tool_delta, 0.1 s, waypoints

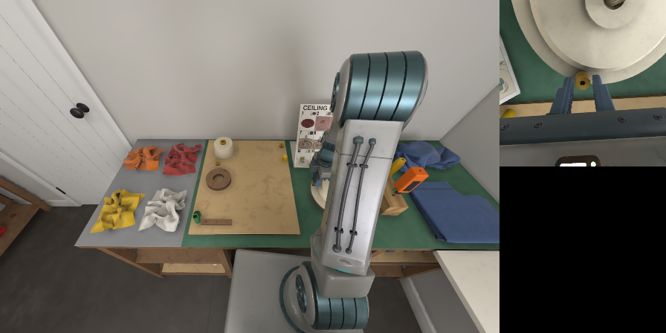R 276 628 446, 0 100 0, 1 0 -100, 26. Base. Camera 716, 0 77 64, 100 0 0

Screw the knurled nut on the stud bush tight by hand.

R500500500500500484500 B500500500
